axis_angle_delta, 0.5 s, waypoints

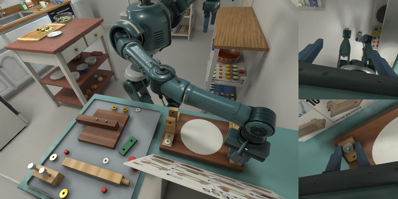R 630 -384 65, 2 0 -100, -100 1 -2, 31. L 313 163 287, 0 0 -100, 0 -100 0, 110. Base. Camera 544 -719 613, -45 55 -70, 83 55 -10

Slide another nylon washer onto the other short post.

right position: -4.9 -1.1 3.0; rotation: -0.55 0.34 -0.76 1.0
base: 0.0 0.0 0.1
